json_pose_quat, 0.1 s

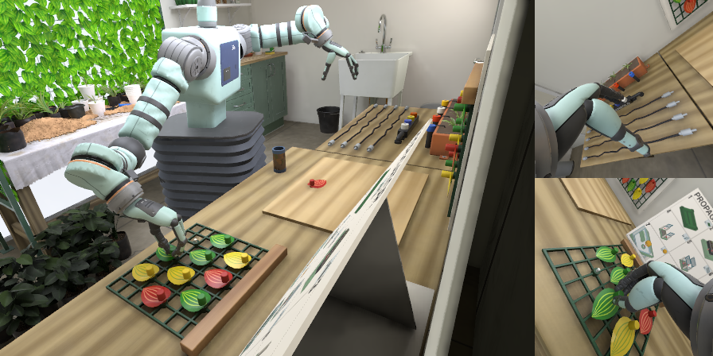R 185 -685 33, 6 -2 -100, 100 -2 6, 5, tips 12 31 104, 19 48 105, 5 48 105. L 467 -3 224, 0 0 -100, -100 0 0, 81, tips 13 10 103, 18 -89 104, 3 -90 105. Camera 500 -1109 412, -24 86 -45, 97 23 -7
{"right": {"position": [0.185, -0.685, 0.033], "rotation": [0.030, 0.714, 0.700, 0.013], "gripper": 0.005, "thumb": [0.012, 0.031, 0.104], "index": [0.019, 0.048, 0.105], "middle": [0.005, 0.048, 0.105]}, "left": {"position": [0.467, -0.003, 0.224], "rotation": [0.000, 0.707, -0.707, -0.001], "gripper": 0.081, "thumb": [0.013, 0.010, 0.103], "index": [0.018, -0.089, 0.104], "middle": [0.003, -0.090, 0.105]}}

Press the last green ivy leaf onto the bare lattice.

{"right": {"position": [0.185, -0.685, 0.032], "rotation": [0.029, 0.714, 0.699, 0.013], "gripper": 0.000, "thumb": [0.013, 0.041, 0.101], "index": [0.018, 0.042, 0.103], "middle": [0.005, 0.043, 0.102]}, "left": {"position": [0.468, -0.003, 0.224]}}
